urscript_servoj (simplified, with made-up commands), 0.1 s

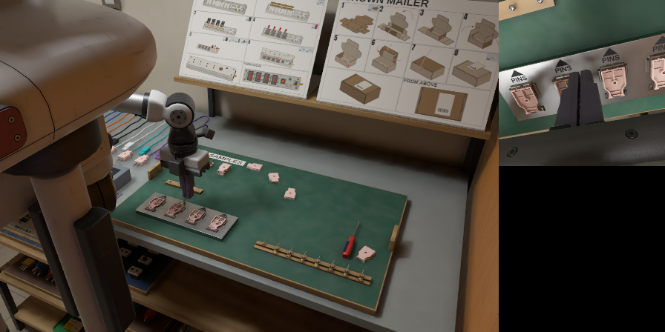R joints -71 101 97 133 87 77 120, 588 34 876, -1 -1 -100, -1 -100 1, 0. Torso joints 634. Base. Camera -130 -481 1505, 76 37 -54, 43 -90 0
servoj([-1.2468, 1.7553, 1.6988, 2.3205, 1.5101, 1.3463, 2.0927])
rq_move(254)
set_torso([0.634])
set_base([0.000, 0.000, 0.0000])

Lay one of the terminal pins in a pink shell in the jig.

servoj([-1.3675, 1.7548, 1.7157, 2.2662, 1.5118, 1.3438, 2.2688])
rq_move(255)
